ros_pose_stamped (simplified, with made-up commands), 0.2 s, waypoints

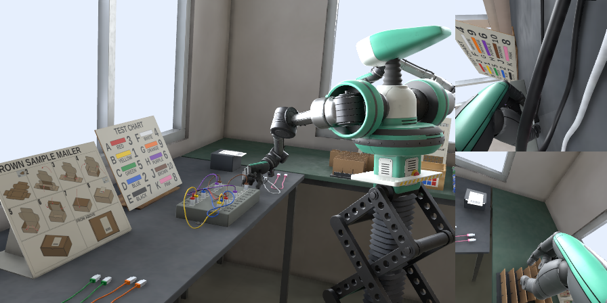R 423 -321 361, 4 14 -99, 100 -5 4, 10, tips 15 29 124, 15 64 125, 7 43 74, -10 41 66, -21 39 60. L 485 217 10, -58 55 -60, -65 -76 -7, 8, tips 12 -30 124, 15 -64 125, 7 -43 74, -10 -40 66, -21 -40 59. Base. Camera -1125 1715 635, 75 -63 -21, -64 -77 6
right_pose: {position: {x: 0.4231, y: -0.3210, z: 0.3612}, orientation: {x: -0.723, y: -0.687, z: -0.064, w: 0.035}}
right_gripper: {position: 0.0096}
right_thumb: {thumb_x: 0.0148, thumb_y: 0.0293, thumb_z: 0.1244}
right_index: {index_x: 0.0153, index_y: 0.0644, index_z: 0.1255}
right_middle: {middle_x: 0.0065, middle_y: 0.0434, middle_z: 0.0738}
right_ring: {ring_x: -0.0096, ring_y: 0.0406, ring_z: 0.0658}
right_little: {little_x: -0.0210, little_y: 0.0387, little_z: 0.0598}
left_pose: {position: {x: 0.4851, y: 0.2167, z: 0.0104}, orientation: {x: -0.843, y: 0.295, z: 0.411, w: 0.183}}
left_gripper: {position: 0.0084}
left_thumb: {thumb_x: 0.0124, thumb_y: -0.0303, thumb_z: 0.1242}
left_index: {index_x: 0.0150, index_y: -0.0643, index_z: 0.1255}
left_middle: {middle_x: 0.0067, middle_y: -0.0430, middle_z: 0.0738}
left_ring: {ring_x: -0.0100, ring_y: -0.0398, ring_z: 0.0661}
left_little: {little_x: -0.0213, little_y: -0.0395, little_z: 0.0593}
base: {forward: 0.0000, left: 0.0000, turn_left: 0.000}

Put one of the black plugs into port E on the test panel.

right_pose: {position: {x: 0.4232, y: -0.3213, z: 0.3608}, orientation: {x: -0.723, y: -0.687, z: -0.064, w: 0.036}}
right_gripper: {position: 0.0095}
right_thumb: {thumb_x: 0.0143, thumb_y: 0.0289, thumb_z: 0.1245}
right_index: {index_x: 0.0148, index_y: 0.0647, index_z: 0.1254}
right_middle: {middle_x: 0.0065, middle_y: 0.0434, middle_z: 0.0739}
right_ring: {ring_x: -0.0097, ring_y: 0.0406, ring_z: 0.0658}
right_little: {little_x: -0.0207, little_y: 0.0386, little_z: 0.0598}
left_pose: {position: {x: 0.4841, y: 0.2170, z: 0.0073}, orientation: {x: -0.843, y: 0.297, z: 0.410, w: 0.183}}
left_gripper: {position: 0.0094}
left_thumb: {thumb_x: 0.0151, thumb_y: -0.0294, thumb_z: 0.1248}
left_index: {index_x: 0.0147, index_y: -0.0646, index_z: 0.1253}
left_middle: {middle_x: 0.0066, middle_y: -0.0430, middle_z: 0.0738}
left_ring: {ring_x: -0.0101, ring_y: -0.0399, ring_z: 0.0656}
left_little: {little_x: -0.0211, little_y: -0.0396, little_z: 0.0593}
